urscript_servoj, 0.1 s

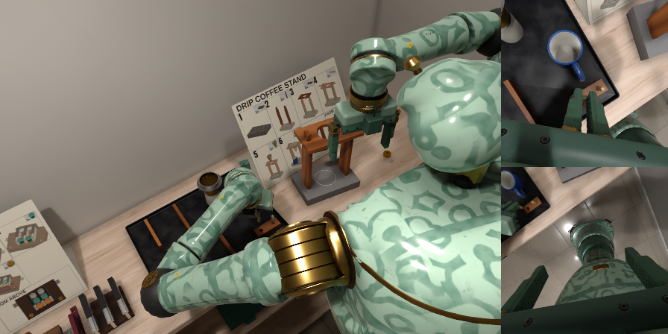R joints 119 9 -83 109 -100 112 -114, 293 26 1233, 0 0 -100, 0 -100 0, 110. L joints 29 57 -42 125 75 -89 55, 418 244 954, 36 -19 -91, -41 -91 3, 8. Torso joints 405. Base. Camera -245 354 1824, 68 -11 -72, -25 -96 -9
servoj([2.0737, 0.1506, -1.4463, 1.9044, -1.7472, 1.9561, -1.9904]) # right
rq_move(0) # right
servoj([0.5063, 0.9977, -0.7320, 2.1756, 1.3133, -1.5534, 0.9519]) # left
rq_move(237) # left
set_torso([0.405])
set_base([0.000, 0.000, 0.0000])

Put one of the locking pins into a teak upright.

servoj([0.7190, 0.8740, -0.8359, 2.0798, 1.5376, -1.9172, 1.3656]) # left
rq_move(255) # left
